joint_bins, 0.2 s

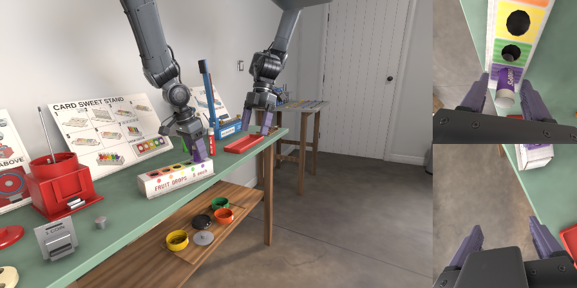R joints 21 10 -97 104 -30 -71 62, 111 136 994, 13 31 -94, 93 -38 0, 78. L joints 51 56 -109 100 -37 -13 12, 267 254 929, -11 -25 -96, 92 -38 0, 52. Torso joints 702. Base. Camera -160 842 1176, 49 -82 -29, -87 -50 -6

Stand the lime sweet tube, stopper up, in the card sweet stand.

128 128 128 128 128 128 128 212 132 133 130 138 122 126 132 142 128 128 128 128
